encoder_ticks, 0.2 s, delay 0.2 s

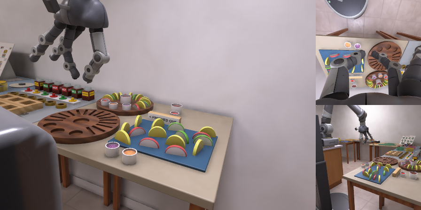R joints 62 11 2 122 -6 53 -92, 299 -365 254, 11 2 -99, 97 21 11, 16, tips 0 -20 176, 30 124 157, 0 19 178, -30 124 157. Torso joints 871. Base. Camera -131 -59 333, 52 -80 -29, -83 -56 7
2757,2171,2069,3439,1979,2647,1003,16,0,-20,176,30,124,157,0,19,178,-30,124,157,871,0,0,2048

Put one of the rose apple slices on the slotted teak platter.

2757,2172,2069,3438,1979,2646,1002,16,0,-20,176,30,125,157,0,18,178,-30,125,157,871,96,-10,1904
